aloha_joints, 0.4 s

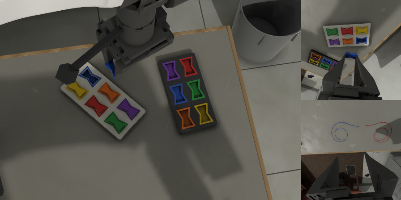R joints 1 22 77 78 92 4, 399 -297 127, 6 -4 -100, 4 100 -4, 75. L joints -9 13 100 67 89 6, 339 337 75, -2 -2 -100, -25 97 -1, 29. Camera 273 48 789, 14 28 -95, 94 -34 4
[-0.157, 0.233, 1.753, 1.174, 1.557, 0.097, 0.38, 0.021, 0.378, 1.344, 1.361, 1.610, 0.061, 1.00]

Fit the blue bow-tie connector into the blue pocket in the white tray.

[-0.309, 0.094, 1.965, 1.102, 1.554, 0.147, 0.25, 0.021, 0.378, 1.344, 1.361, 1.610, 0.061, 1.00]
